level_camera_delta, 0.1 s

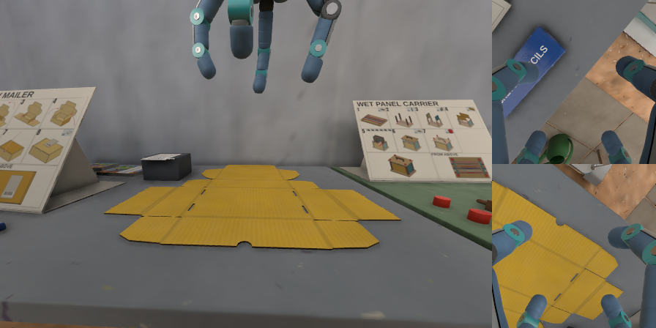R 7 -59 174, -11 99 -3, -97 -10 21, 83, tips 0 -52 123, 45 0 123, 0 45 123, -45 0 123. L -419 14 168, 8 100 2, 98 -7 -17, 84, tips 0 52 124, 46 0 124, 0 -46 124, -46 0 124. Base. Head 0 12. Camera 162, 0 21 98, 100 0 0

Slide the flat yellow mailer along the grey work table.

R504508510499504502482t500508500i488500500m500488500r512500500 L518504511501504497482t500491500i488500500m500512500r512500500
